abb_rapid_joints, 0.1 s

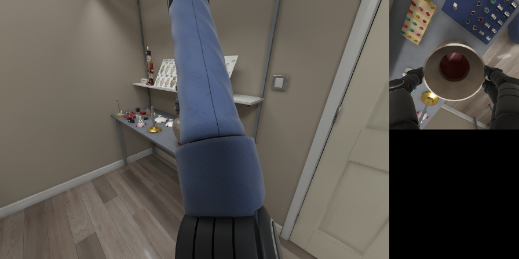R joints 158 34 119 73 10 67 30, 464 -1034 1016, 1 -1 -100, -7 100 -1, 120, tips 0 -75 177, 15 68 178, -15 67 178. Torso joints 431. Base. Head -72 22. Camera 82 -98 1284, 28 -88 -39, -95 -31 0
MoveAbsJ [158.4,33.8,119.2,72.6,10.2,66.8,29.7], vmax, fine, tool0;
g_MoveTo 120.1;
Set_thumb [0.0,-74.8,177.3];
Set_index [15.2,68.3,178.3];
Set_middle [-15.2,67.4,178.0];
Set_torso [431.1];
Set_base [0.0,0.0,0.0];
Set_head [-72.2,22.3];

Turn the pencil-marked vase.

MoveAbsJ [158.5,33.7,119.2,72.5,10.2,67.0,29.7], vmax, fine, tool0;
g_MoveTo 105.4;
Set_thumb [0.0,-57.5,179.3];
Set_index [15.2,55.8,179.4];
Set_middle [-15.2,52.8,179.0];
Set_head [-72.1,22.4];
